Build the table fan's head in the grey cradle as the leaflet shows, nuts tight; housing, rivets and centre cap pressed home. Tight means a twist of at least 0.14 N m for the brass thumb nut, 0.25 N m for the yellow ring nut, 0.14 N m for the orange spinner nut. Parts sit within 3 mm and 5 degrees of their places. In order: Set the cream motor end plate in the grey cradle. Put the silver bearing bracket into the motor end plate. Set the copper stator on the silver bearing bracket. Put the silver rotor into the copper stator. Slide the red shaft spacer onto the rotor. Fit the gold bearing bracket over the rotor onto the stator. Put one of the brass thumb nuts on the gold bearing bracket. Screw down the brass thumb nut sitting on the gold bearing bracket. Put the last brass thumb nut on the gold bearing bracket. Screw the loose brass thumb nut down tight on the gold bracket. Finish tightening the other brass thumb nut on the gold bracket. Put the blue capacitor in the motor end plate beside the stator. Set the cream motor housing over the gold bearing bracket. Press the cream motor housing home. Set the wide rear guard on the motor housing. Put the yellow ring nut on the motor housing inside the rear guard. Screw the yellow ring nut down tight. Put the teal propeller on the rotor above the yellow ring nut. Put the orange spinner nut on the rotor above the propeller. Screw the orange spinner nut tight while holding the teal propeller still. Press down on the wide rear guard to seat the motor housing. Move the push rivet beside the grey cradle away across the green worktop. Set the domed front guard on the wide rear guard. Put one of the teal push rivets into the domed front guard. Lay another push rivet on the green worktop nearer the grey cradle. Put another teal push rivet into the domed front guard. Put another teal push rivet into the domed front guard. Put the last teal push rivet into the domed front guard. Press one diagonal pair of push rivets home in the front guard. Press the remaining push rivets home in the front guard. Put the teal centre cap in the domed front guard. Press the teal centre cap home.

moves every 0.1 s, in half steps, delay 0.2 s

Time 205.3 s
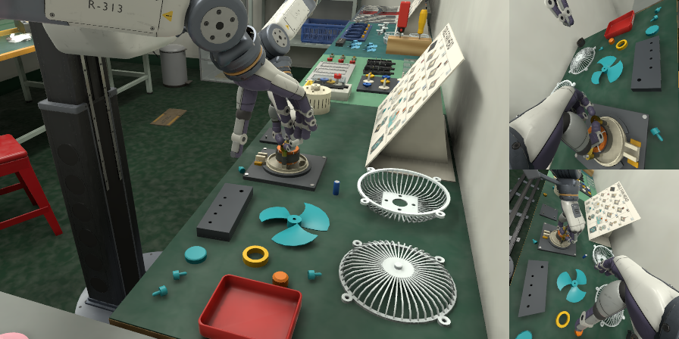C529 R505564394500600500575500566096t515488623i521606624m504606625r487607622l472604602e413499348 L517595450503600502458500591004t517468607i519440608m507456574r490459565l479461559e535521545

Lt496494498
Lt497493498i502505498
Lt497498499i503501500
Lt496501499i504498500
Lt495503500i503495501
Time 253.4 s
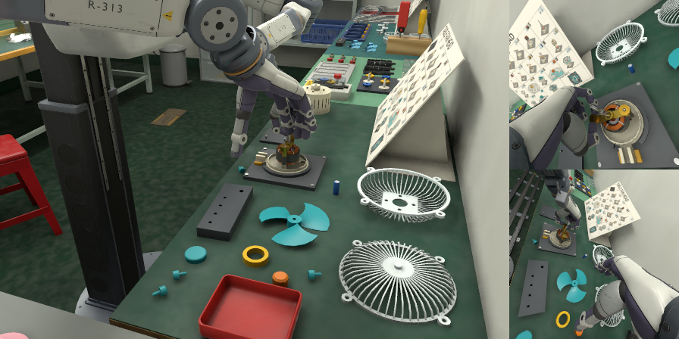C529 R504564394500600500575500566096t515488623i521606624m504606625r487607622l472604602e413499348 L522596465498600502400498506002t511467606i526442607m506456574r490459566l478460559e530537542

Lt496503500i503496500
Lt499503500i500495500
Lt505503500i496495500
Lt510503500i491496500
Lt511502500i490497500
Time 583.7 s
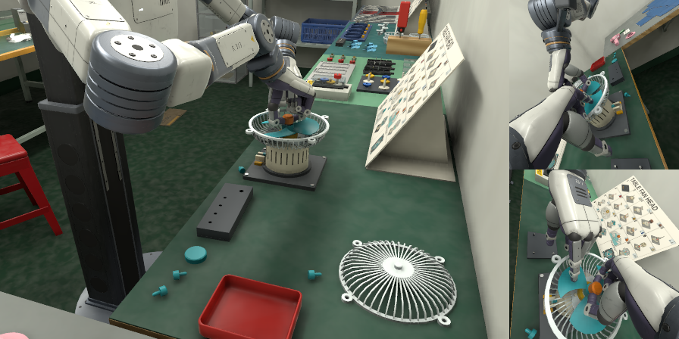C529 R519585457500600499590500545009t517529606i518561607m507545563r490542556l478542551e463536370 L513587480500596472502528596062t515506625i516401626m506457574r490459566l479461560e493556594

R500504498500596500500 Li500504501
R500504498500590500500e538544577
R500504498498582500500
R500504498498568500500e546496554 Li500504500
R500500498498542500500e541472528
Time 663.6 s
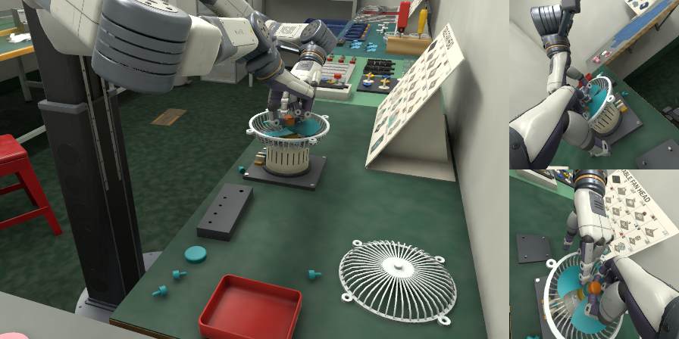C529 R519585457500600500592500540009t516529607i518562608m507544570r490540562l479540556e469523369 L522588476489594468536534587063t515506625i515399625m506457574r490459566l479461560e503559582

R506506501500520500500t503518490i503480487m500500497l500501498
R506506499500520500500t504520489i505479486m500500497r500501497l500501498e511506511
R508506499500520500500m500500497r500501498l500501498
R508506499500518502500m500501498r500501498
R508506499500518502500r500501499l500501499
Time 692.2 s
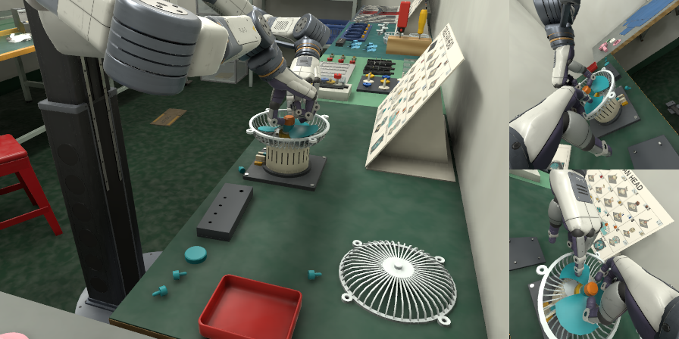C529 R521585456498600500596502529019t517523607i517570607m506543572r490541562l478539557e471524371 L524587481494596473521528594063t515506625i515400625m506456574r490460566l479461560e500556589

Rr500500502
Rr500500502
hold
R498500500
R498498502 Li501511503
hold
R500500500
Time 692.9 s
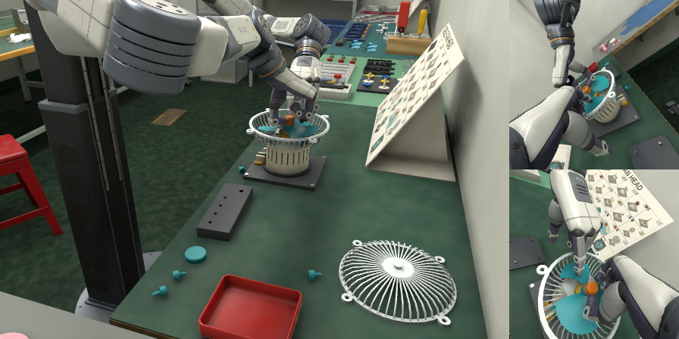C529 R520585456498600500596502529017t517524607i517570607m506543574r490541565l479539559e471524371 L524587481494596473521528594063t515506625i515400625m506456574r490460566l479461560e500556589

hold
Li502511502
R502502500500498500500
R502502500500486500500
R502500500500472500500
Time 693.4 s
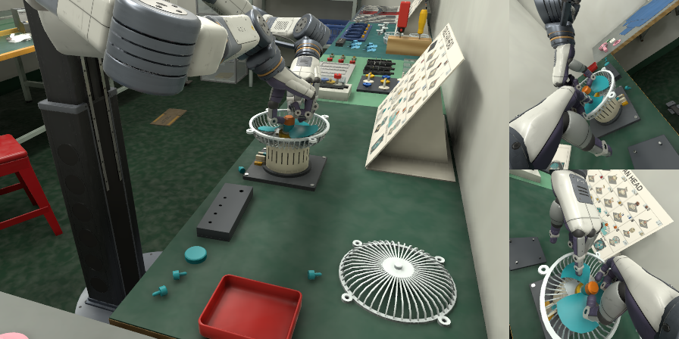C529 R520584457498600500596502529017t517525607i517570607m506543574r490541566l479539559e471524371 L524587481494596473521528594063t515506625i515400626m506456574r490460566l479461560e500556589

R498500502500476498500 Li501512502
R496500504
R496502504502498498500
hold
hold
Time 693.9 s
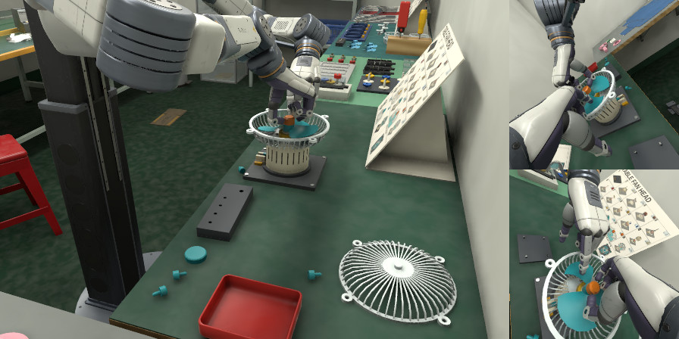C529 R519584457499600500591501542017t517525607i517570607m506543574r490541566l479539559e469522369 L524587480494596472521528594063t515506625i515400625m506456574r490460566l479461560e500556589

hold
L498512502i501512502
hold
L500510502i501512502
L500506502
R500500502 L500504502
L500502502
L500498502
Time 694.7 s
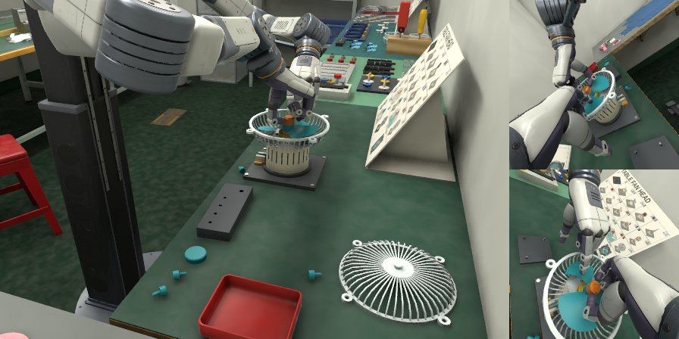C529 R519585457500600500591500542017t517525607i517570607m506543574r490541566l479539559e469523369 L524587480494596473521528594062t515506625i515402625m506456574r490460566l479461560e500555589

L498496502i501507502
L498494498i501504501
L499492494i501500501
L499494486502498500500i500496499
L498496484502496500500i499492498
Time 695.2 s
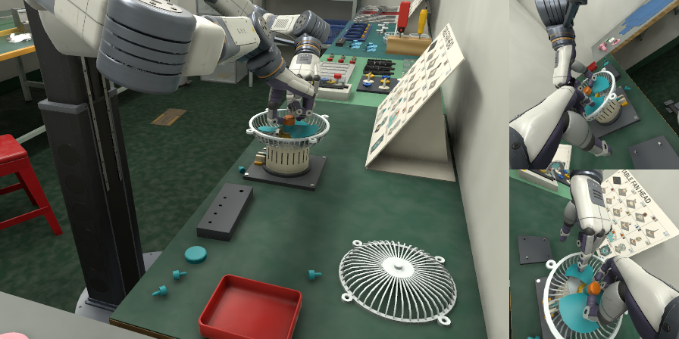C529 R519585458500600500591500542017t517525607i517570607m506543574r490541566l479539559e469523369 L523586481494597475522526594058t515506625i516410628m506456574r490460566l479461560e501555588

L498500484i499493498
L499500490502498500500i499493498
Li499493498
hold
hold
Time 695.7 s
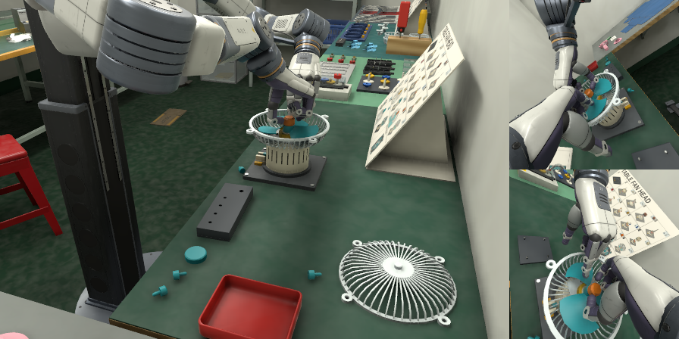C529 R519584458500600500591500542017t517525607i517570607m506543574r490541566l479539559e469523369 L523585477494597476520525595060t515506625i515406627m506456574r490460566l479461560e503556586

L496500500500498500500
L494500501498494500500i500496499
L492500501498492500500
L492500501498490498500
L492502501498492498500
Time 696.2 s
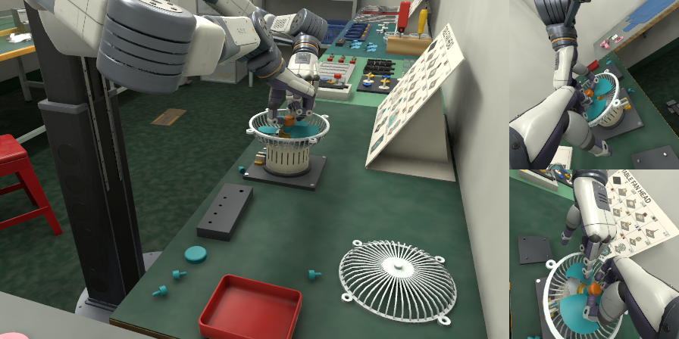C529 R519585458500600501591500542017t517525607i517570607m506543574r490541566l479539559e469523369 L522585477495597476517525595061t515506625i515404626m506456574r490460566l479461560e502556586

L496506500
L500510500
L500512500
L500512500
L500498500i500499499
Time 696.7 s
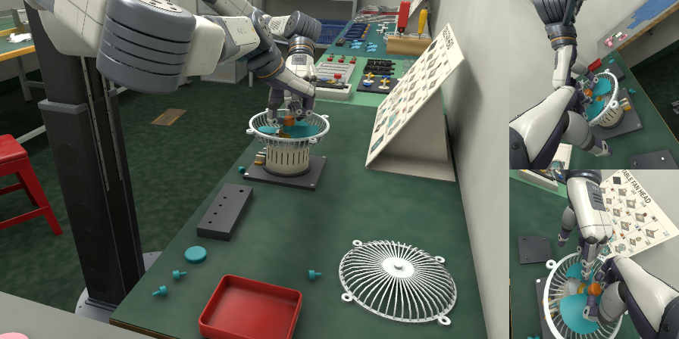C529 R519585458500600500591500542017t517525607i517570607m506543574r490541566l479539559e469523369 L521586477497597474513526596062t515506625i515402626m506456574r490460566l479461560e500556588

hold
Li501499499
Li500496498
Li500495497
Li500494497
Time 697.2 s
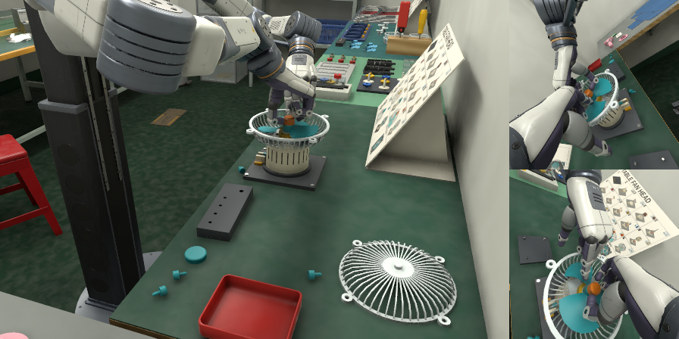C529 R519585458500600501591500542017t517525607i517570607m506543574r490541566l479539559e469523369 L521585477497597474513526596061t515506625i515404626m506456574r490460566l479461560e500556588

L500504500i500494496
L500508500i500498500
L500512500i500502502
L500514500
L500518500i500505502
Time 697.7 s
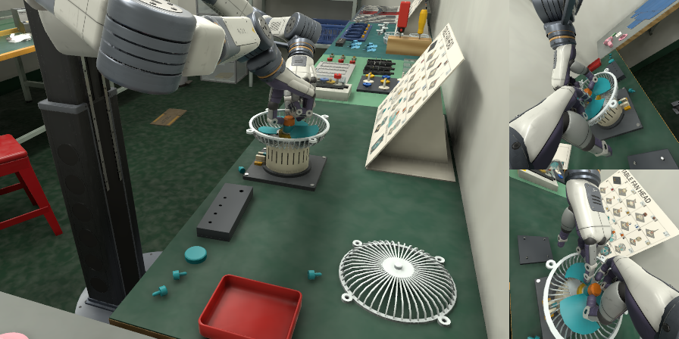C529 R519585458500600500591500542017t517525607i517570607m506543574r490541566l479539559e469523369 L521586477497597474513526596065t515506625i515396624m506456574r490460566l479461560e500556588

L500524500i501506502
L500526498i501508502
L500528498i501508502
L500530498i501509503
L500532498i502512503
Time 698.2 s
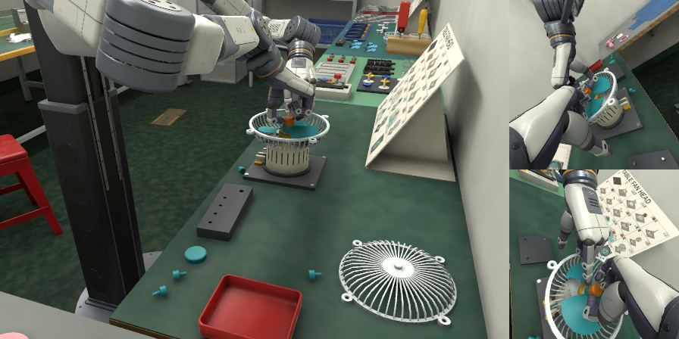C529 R519584458500600500591500542017t517525607i517570607m506543574r490541566l479539559e469523369 L521588477497596471513529595066t515506625i514394624m506456574r490460566l479461560e499557589

L500532498i502515504
L500534496i503517504
Li503519504
Li503520505
Li503522505
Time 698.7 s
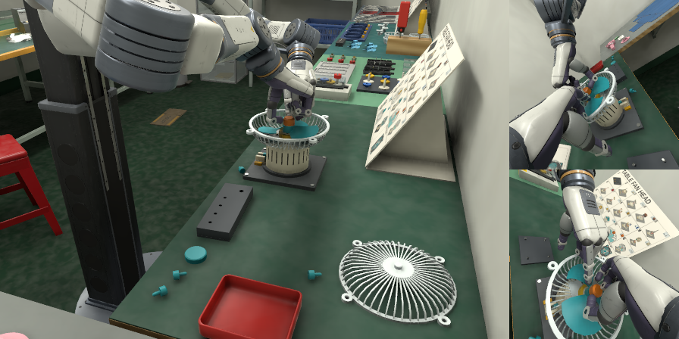C529 R519584458500600500591500542017t517525607i517570607m506543574r490541566l479539559e469523369 L521588477497595468513532594066t515506625i514393623m506456574r490460566l479461560e498557589

Li503523505
Li503524505
L498534498i503526505
R504502496500510500500 L498536498i503527505
R504502496500520500500 L498538500i503528505
R504504498500518500500 Li503529505
R504506496 L500538500518500502500i504530505
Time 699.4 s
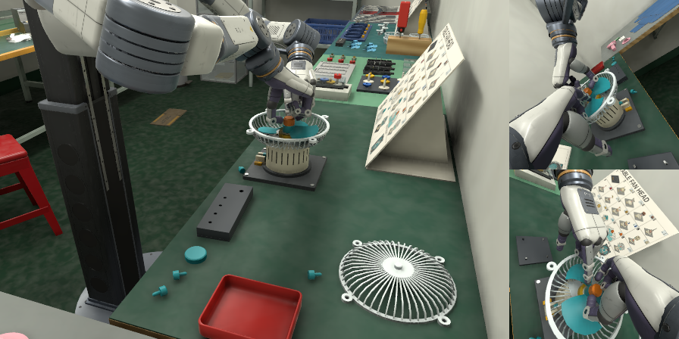C529 R519584458500600500592500538017t517525607i517570607m506543574r490541566l479539559e469523370 L521588477497594467513533593065t515506625i514395623m506456574r490460566l479461560e497558589

Li504531505
Li504532504
R504502496 L498540500i503533504
Li503534504
Li503534503
Li503535503
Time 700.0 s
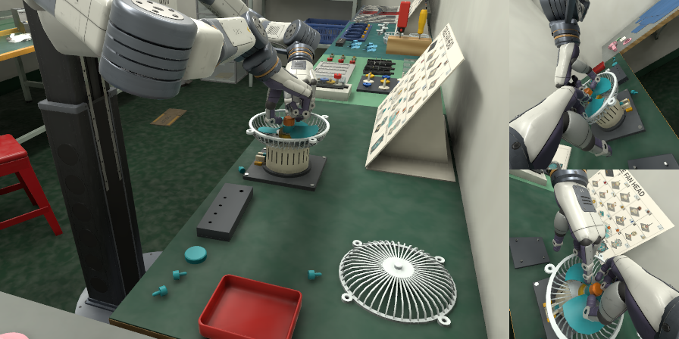C529 R519585458500600500595500533017t517525607i517570607m506543574r490541566l479539559e470525370 L521588477497594466512534593065t515506625i515396624m506456574r490460566l479461560e497558589

Li503536503
R506504495 Li503536503
R508504495 Li503537503
hold
Li502536502
hold
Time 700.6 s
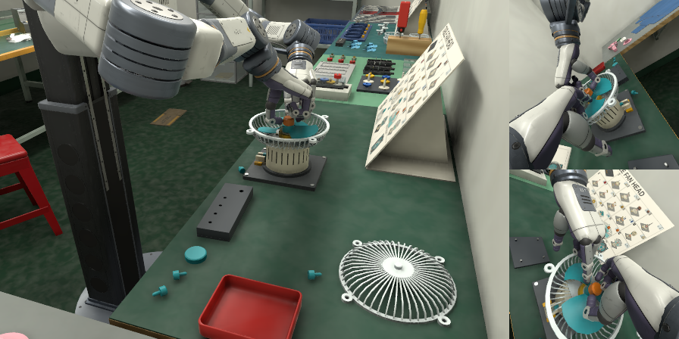C529 R519585457500600500595500533017t517525607i517570607m506543574r490541566l479539559e470525370 L521588477497594466512534593064t515506625i515398625m506456574r490460566l479461560e497558589

hold
Li503535502
Rt500505500i500495500
R506504495 L500542504
hold
Rt500497500i501495500
